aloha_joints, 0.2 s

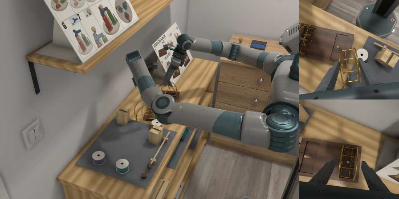R joints 66 49 -55 102 -113 91 30, 694 -310 954, 34 9 -94, 26 -97 0, 76. L joints 81 0 -65 52 -96 105 -92, 686 -59 967, -24 -17 -96, -59 80 1, 58. Torso joints 685. Base. Camera 159 1148 1894, 33 -75 -57, -91 -40 0
[1.422, -0.004, -1.133, 0.900, -1.667, 1.835, -1.605, 0.45, 1.160, 0.847, -0.963, 1.775, -1.974, 1.588, 0.517, 0.60, 0.685, 0.000, 0.000, 0.000]

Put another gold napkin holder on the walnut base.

[1.437, -0.123, -1.163, 0.787, -1.655, 1.853, -1.796, 0.38, 1.160, 0.847, -0.963, 1.775, -1.974, 1.588, 0.517, 0.60, 0.685, 0.000, 0.000, 0.000]
